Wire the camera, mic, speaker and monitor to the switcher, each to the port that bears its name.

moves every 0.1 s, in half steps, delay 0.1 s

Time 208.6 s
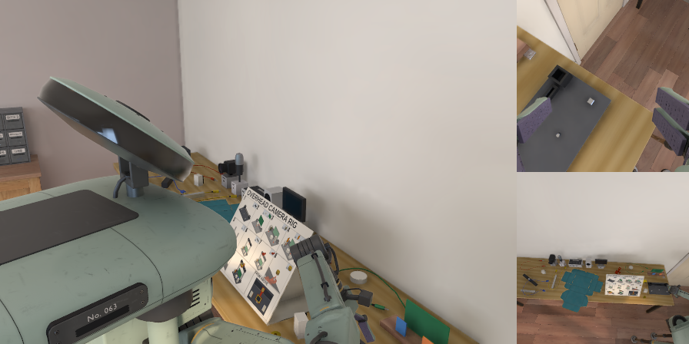C518 R550667446545585473450498413120e517616372

hold
B503503495
B511509483
B522518467
B532526453
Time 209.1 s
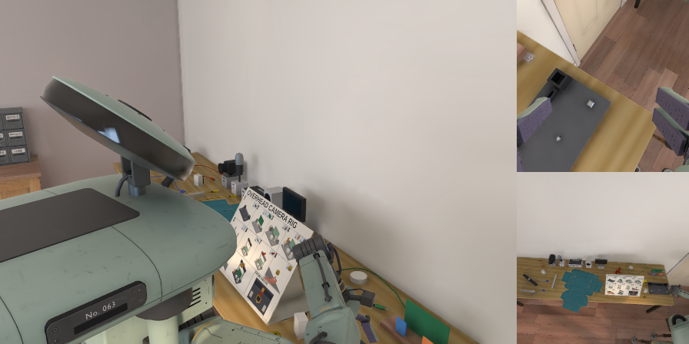C518 R551667445544585471447499415120e516617373

B539531442
B543533436
B544534434
B540531440
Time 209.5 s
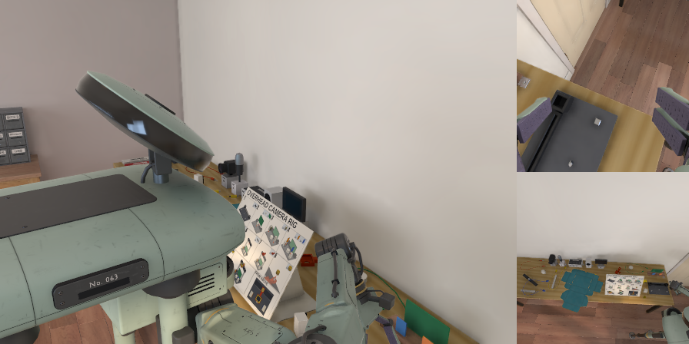C518 R561667442538585464433498426120e514617377

B534527449
B525520462
B514512478
hold
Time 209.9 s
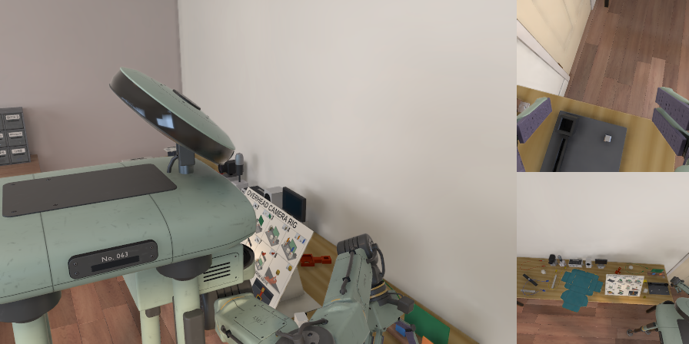C518 R568667439533585459424498435120e512617381

hold
hold
hold
hold
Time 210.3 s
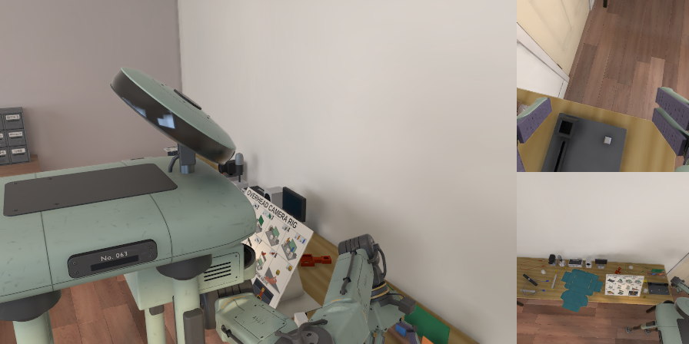C518 R568667439533585459423498436120e512616381

hold
R500496519e508470510
R501490540500498500500e522448526
R501484563501496502500e546452539
R501480580503496503500e563466548
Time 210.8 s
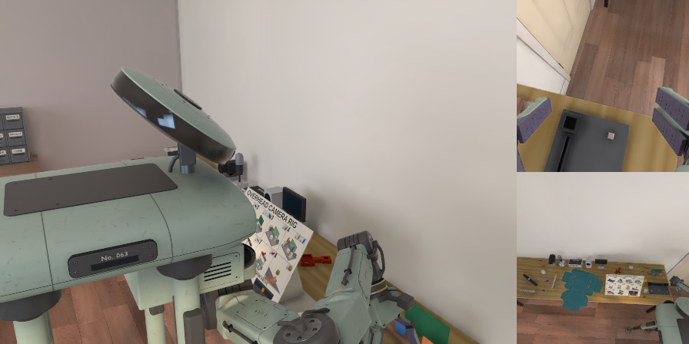C518 R568666443533585459424498435120e514611384

R500476597505494502500e576470560
R501474606505492502500e578472570
R503474609505490502500e575472575
R501474612506488504500e569474582
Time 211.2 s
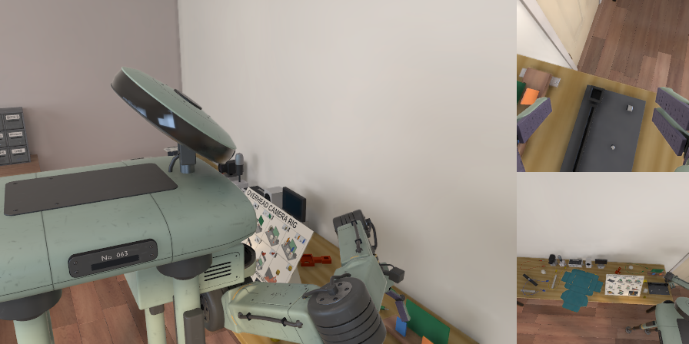C518 R568661462533587463427499432120e529604397

R501472612506488504500e572490585
R502474608506490504500
R503474609505490502500
R501476606505492502500
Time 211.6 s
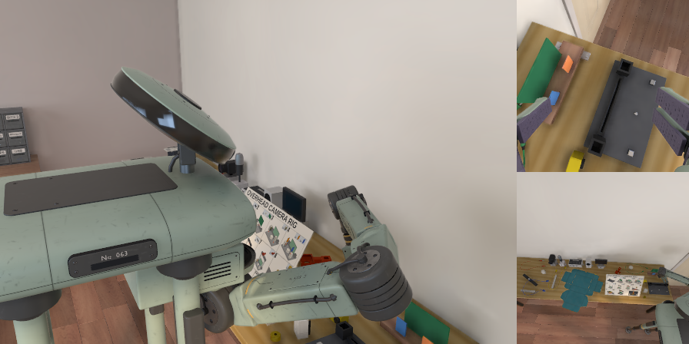C518 R568655486533589468432499426120e544600415

R500476597505492502500
R502480584e524484574
R501484570503496501500e515484560
R500488553503496501500
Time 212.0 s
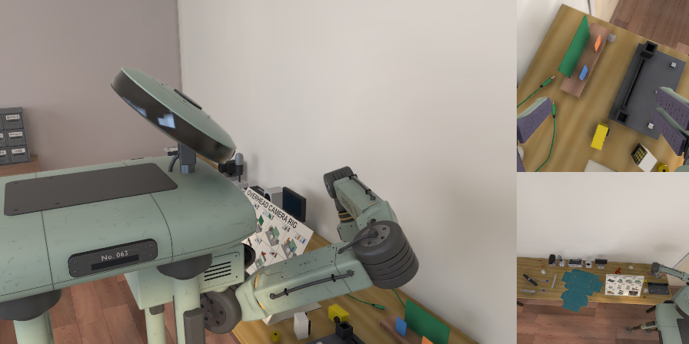C518 R568650507533590472436499423120e552597434

R500492530
hold
hold
R502500499
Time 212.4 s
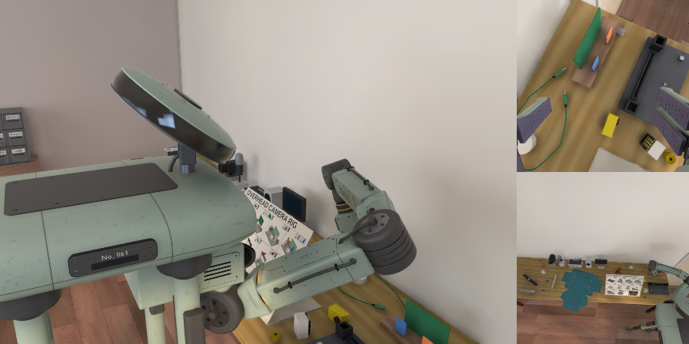C518 R568648514533591473437499422120e553596440

R501502502500500500460
R502510512501498497460
R505522526501498497460
R508536542502498495460
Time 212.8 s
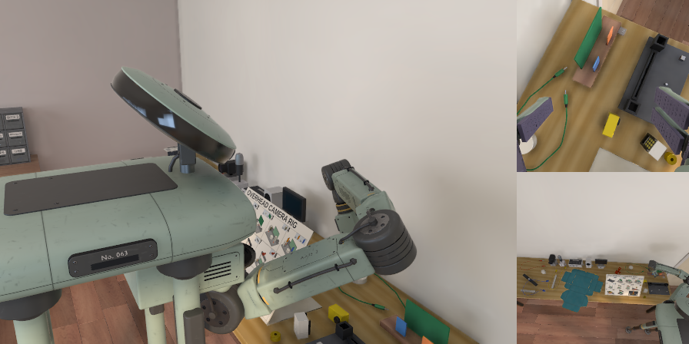C518 R568649515533591474438500422115e554596441

R510548554502496493460
R511558562502494493460e520520557
R514566569501492496460e520524567
R516568569497492499460e520532569
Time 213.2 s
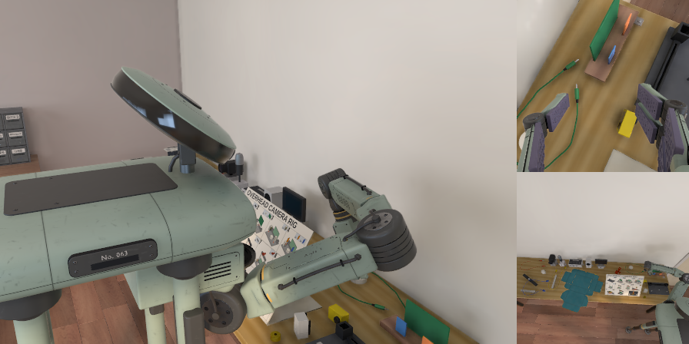C518 R570659525538589475440503420081e558600451

R516566564497492503462e519536565
R516560552497494503500
R515552537
R512542523500498500500
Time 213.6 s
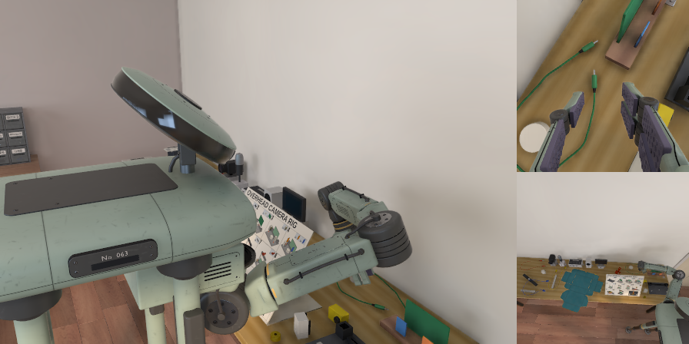C518 R574673538538589475444501417044e561607465

R512534511500498500500
R508518504
hold
hold
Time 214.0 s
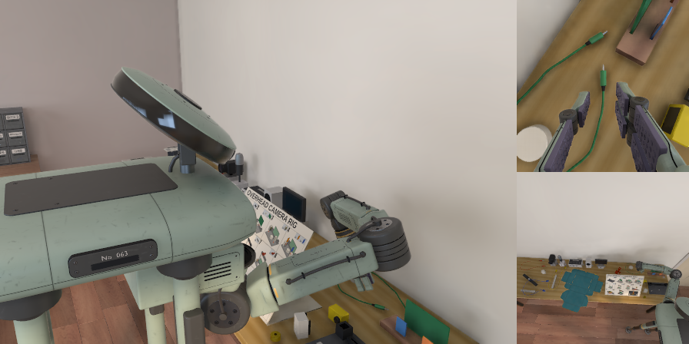C518 R576680542538589475444500417034e563612468

hold
hold
R506504494504500505488
R511510490506500511500
R517516488510500516500
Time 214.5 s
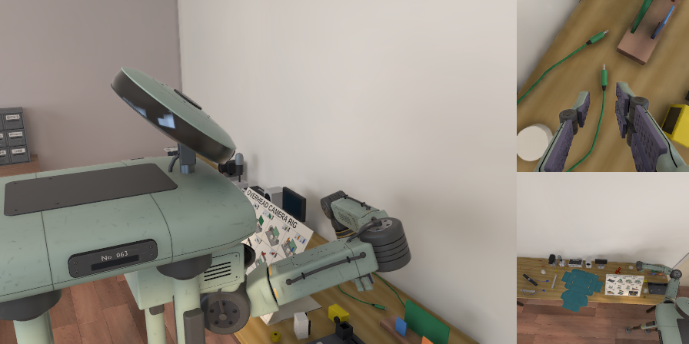C518 R576680541537590476445500417033e563612467

R519518487513500519500
R519520487516500522500e506524451
R517522488516498522500
R516522490514498521500
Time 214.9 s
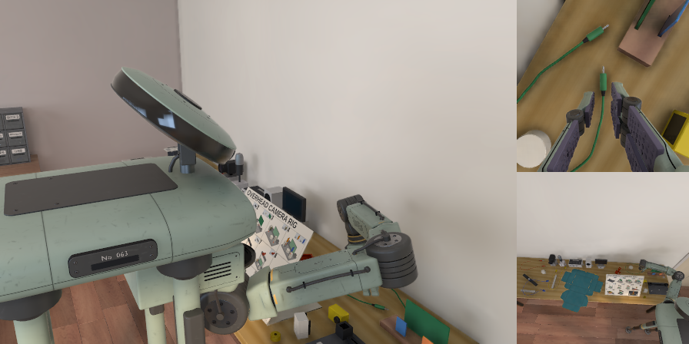C518 R580684539524596484444500417022e565617459

R512524492511500519500
R509526495508500512500
R504528494505500507500
R501518497
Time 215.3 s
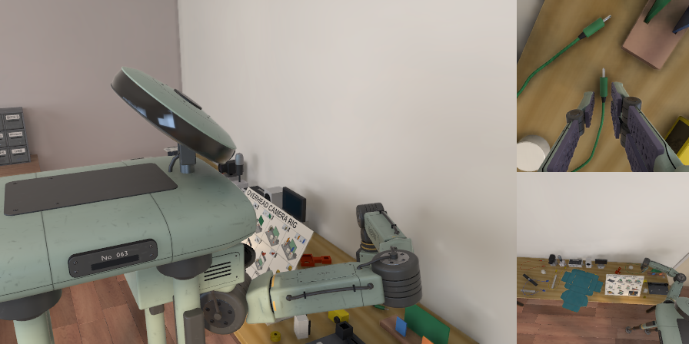C518 R583689537512599492445500417022e566623452

hold
hold
hold
R500502500
R500504500
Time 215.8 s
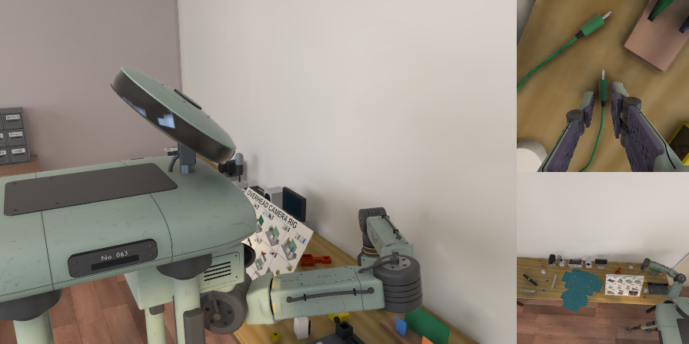C518 R583691537511599493445500416022e566625452

R500506500
R500508500
R500508500
R500506500
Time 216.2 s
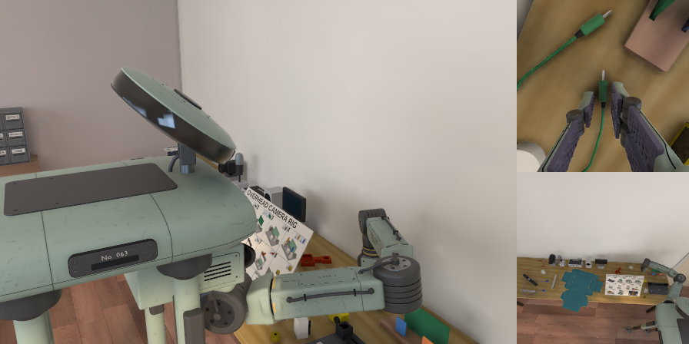C518 R583692537511599493445500416022e566626452

R498506501
R498508501
R500508500
R500500500
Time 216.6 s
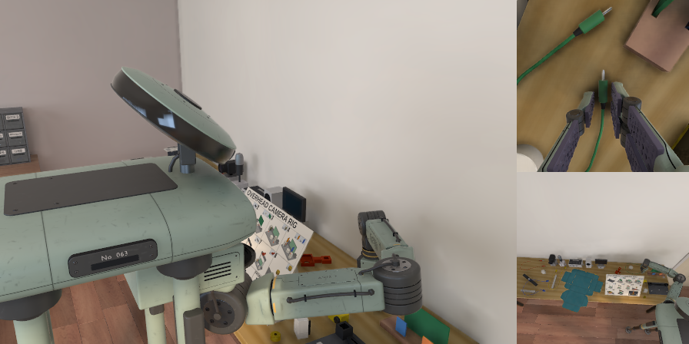C518 R583693537511599493445500416022e566627452

hold
hold
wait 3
R500502500500500500495
hold
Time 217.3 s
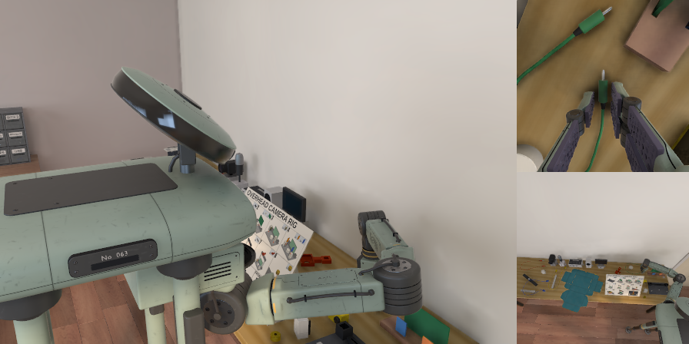C518 R583693537511599493445500416022e566627452

hold
hold
hold
R500502500502500499483
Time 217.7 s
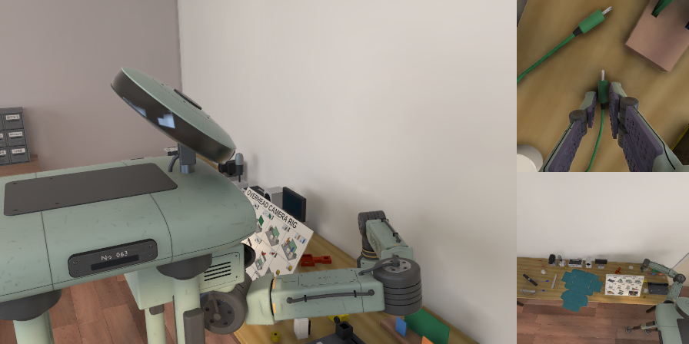C518 R583694537510599493445499416017e566627452

hold
hold
R502500499
hold
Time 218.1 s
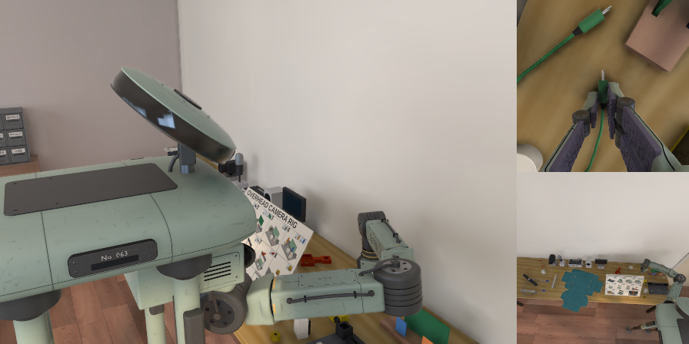C518 R583694537511599493445500416011e566627451

hold
hold
hold
hold
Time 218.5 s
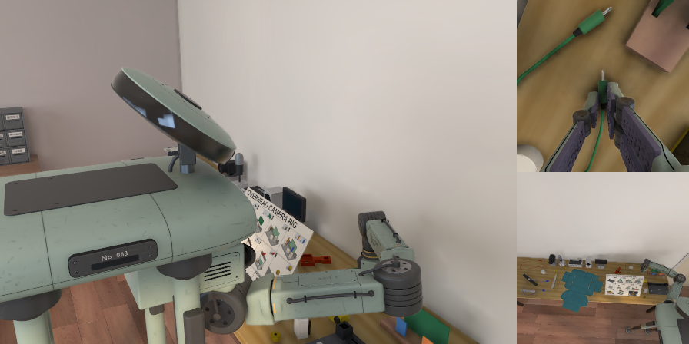C518 R583694537511599493445500416010e566627451

hold
R501484504
R501464508
R502442518
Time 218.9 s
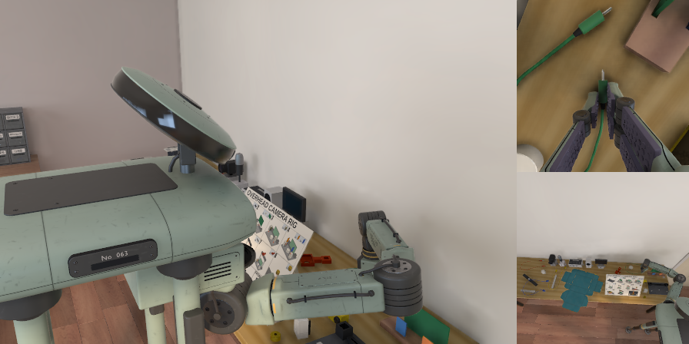C518 R583692537511599493445500416010e566626451

R506428530e496464531
R508416540501500497500e494458538
R508408546504500494500e492458539
R503406552509500490500e489454536
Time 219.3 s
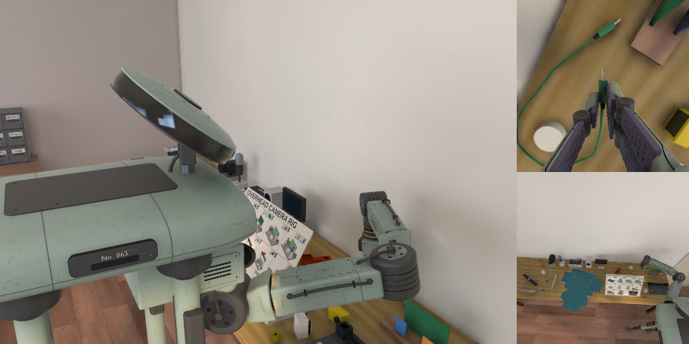C518 R584678543511599494445501416010e565620457

R498406556514498486500e487454530
R492408560516498484500e486458526
R486408558517498481500e485458522
R479406550519498481500e486462514
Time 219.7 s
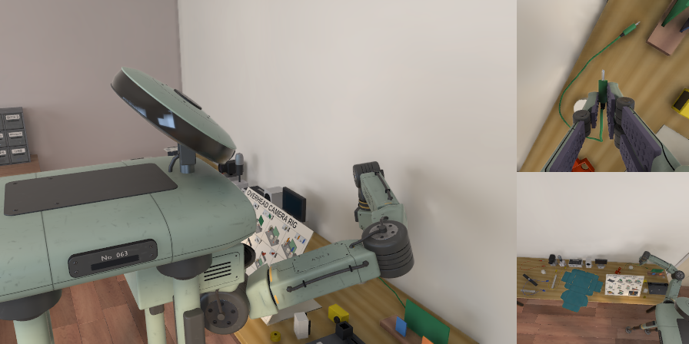C518 R584658554520598502446513417010e563610464

R479400537521498480500e491478505
R483394523522498477500e492480494
R491396512522498477500e490476484
R497394503521498476500e494486483
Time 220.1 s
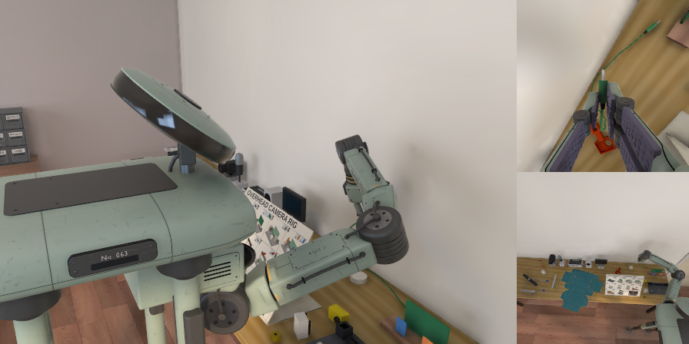C518 R579637562534593517451533419010e560604465

R501390497521498476500e495488479
R504392494523498475500e491484475
R506392492522498473500e497494480
R506392487522498471500e497494480
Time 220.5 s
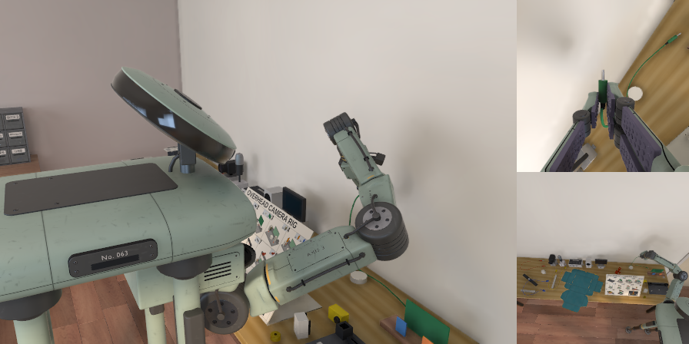C518 R579613562549581532460553426010e558600461

R506392487522498471500e491484475
R502392487522498471500e493488481
R499388485522498471500e497496491
R497392484520498472500
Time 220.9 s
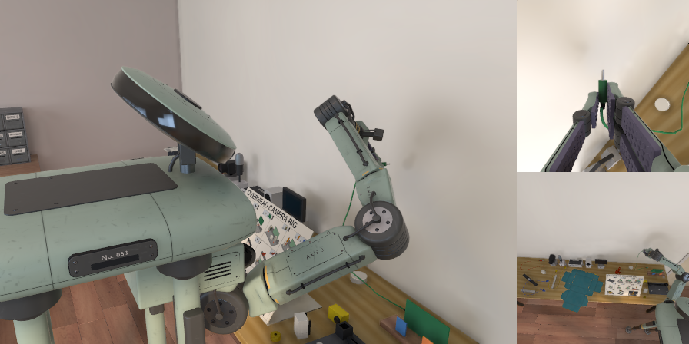C518 R580590560563563545474572435010e557598457

R494394483518498472500
R487392481518498472500e497494499
R484392480519498474500e499496504
R483398481517498475500e492486501
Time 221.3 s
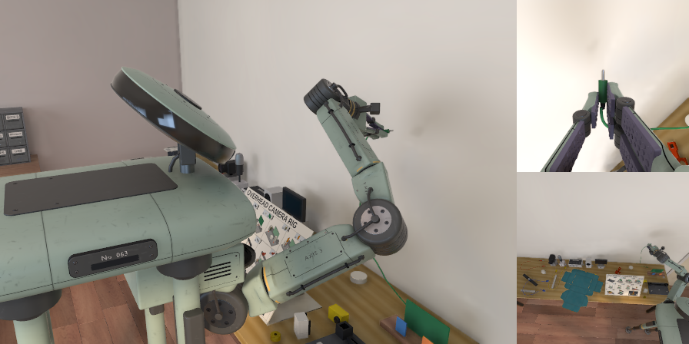C518 R578566556573542553491584446010e556596455

R476396479515498476500e493488511
R469400477514498478500e491484516
R467412480511500483500
R465422480510500486500
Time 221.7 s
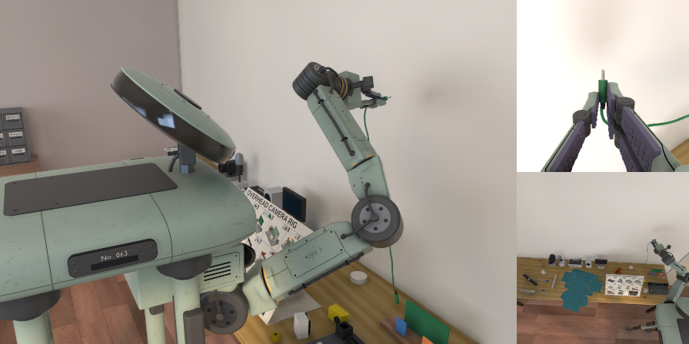C518 R574545551578524558506589456010e554593457

R467436484507500489500e489482510
R474452488506498492500e497494522
R480466492504498494500e498496518
R490484495e496496508
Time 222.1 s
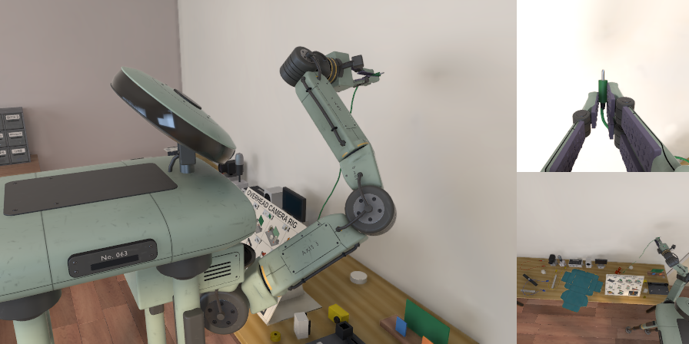C518 R567530547579514560514591461010e552589460

R495494498
hold
hold
hold
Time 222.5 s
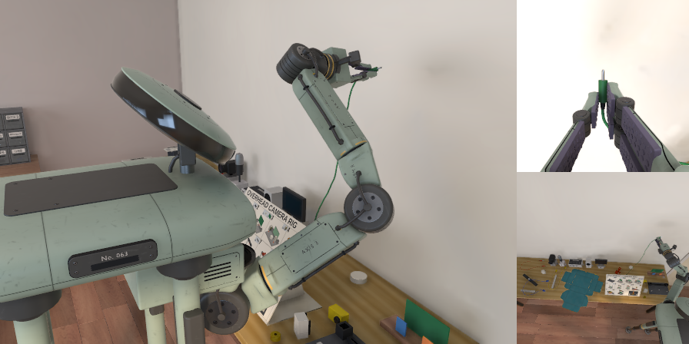C518 R565528547579512560515591462010e551588461

hold
hold
hold
hold
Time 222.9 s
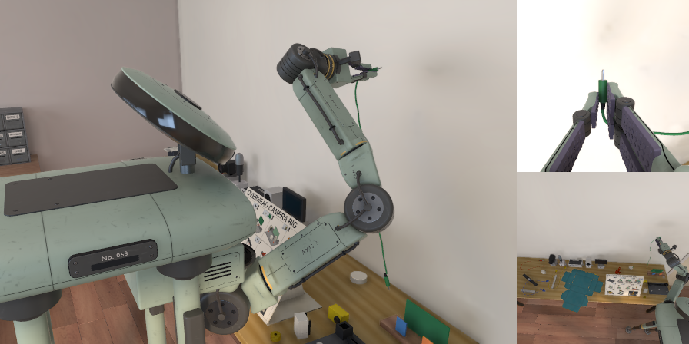C518 R565528547579512560515591462010e551588461

hold
hold
hold
hold
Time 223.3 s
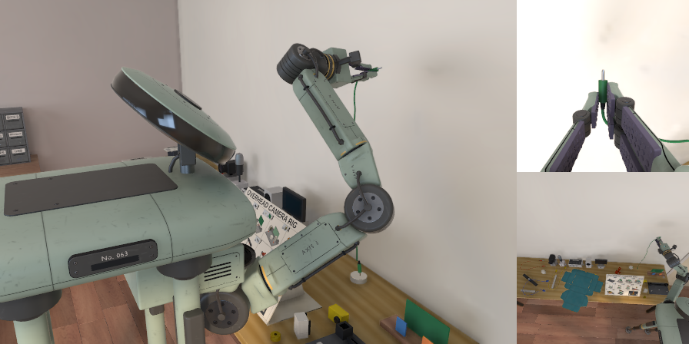C518 R565528547579513560515591461010e551588461

hold
hold
hold
hold
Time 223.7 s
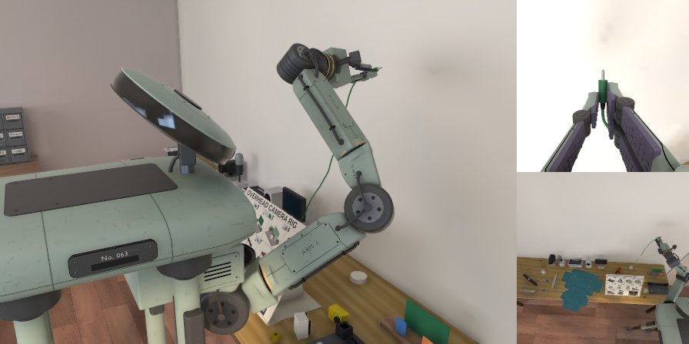C518 R565528547579513560515591462010e551588461

hold
hold
hold
hold
